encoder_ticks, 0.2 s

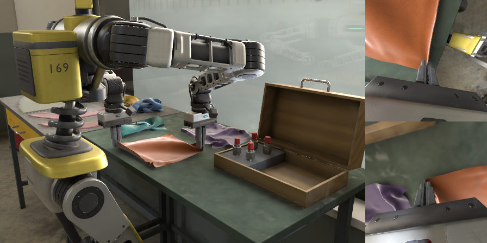R joints 81 19 -109 94 -100 69 -11, 405 -42 793, 0 0 -100, -100 0 0, 2. L joints 69 55 -118 143 45 -75 7, 199 183 784, 0 0 -100, -100 0 0, 2. Torso joints 404. Base. Camera -343 -896 1207, 59 76 -28, 78 -62 -1
2975,2264,806,3120,910,2831,1918,2,2832,2675,702,3670,2560,1196,2127,2,404,0,0,2048

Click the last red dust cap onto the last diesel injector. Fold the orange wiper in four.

2970,2265,807,3092,915,2827,1889,0,2832,2675,702,3670,2561,1196,2126,0,404,0,0,2048
